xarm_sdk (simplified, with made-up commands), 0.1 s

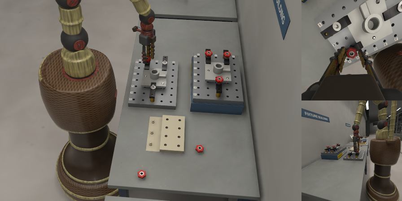R 355 222 114, 0 0 -100, -46 -89 0, 47. Base. Camera 494 -1280 1427, -5 67 -74, 100 8 0
arm.set_servo_cartesian([355.5, 221.5, 113.6, 179.8, 0.1, -27.6])
arm.set_gripper_position(301)
base.move(0.0, 0.0, 0.0)

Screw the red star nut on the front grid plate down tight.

arm.set_servo_cartesian([355.4, 221.8, 113.3, 179.7, 0.2, 1.4])
base.move(0.1, -0.2, 0.0)
